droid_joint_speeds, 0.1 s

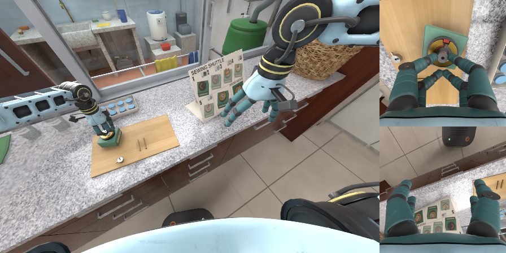R joints -13 130 37 125 -48 81 140, 351 -215 316, 0 0 -100, 0 100 0, 112, tips 19 -66 131, 19 66 131, -19 66 131, -19 -66 131. L joints 102 48 -122 78 -77 70 37, 543 329 91, 0 0 -100, 98 22 0, 16, tips 18 16 131, 19 -16 131, -19 -6 130, -19 6 130. Torso joints 818. Base. Camera 128 -10 590, 60 -9 -79, -14 -99 0

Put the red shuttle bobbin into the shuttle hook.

[0.00, 0.00, 0.00, 0.00, 0.00, 0.00, 0.00, 0.00, 0.000, 0.000, 0.000, 0.000, 0.000, 0.000, 0.000, 0.000, 0.000, 0.000, 0.000, 0.000, -0.04, -0.03, 0.00, -0.03, 0.00, -0.03, 0.00, 0.99, 0.000, 0.000, 0.000, 0.000, 0.000, 0.000, 0.000, 0.000, 0.000, 0.000, 0.000, 0.000, 0.000, 0.000, 0.000, 0.00]
